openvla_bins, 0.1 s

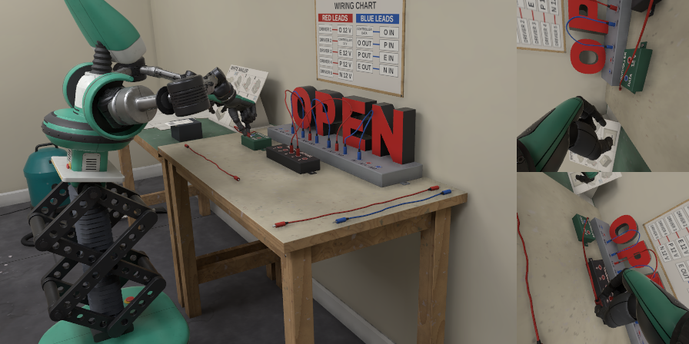R -41 -137 1827, 31 94 16, 49 -31 82, 0, tips 15 36 124, 16 58 125, 7 45 63, -10 43 56, -22 42 51. L -162 -246 2183, -6 46 88, -98 14 -14, 11, tips 15 -29 124, 15 -66 126, 6 -44 74, -10 -40 66, -22 -39 60. Base. Camera 578, -6 -95 -31

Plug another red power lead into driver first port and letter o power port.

127 128 113 131 131 133 0 128 128 128 128 128 128 128 128 128 128 128 128 128 128 128 128 128 128 128 128 128 30 128 128 128 128 128 128 128 128 128 128 128 128 128 128 128 128 128 128
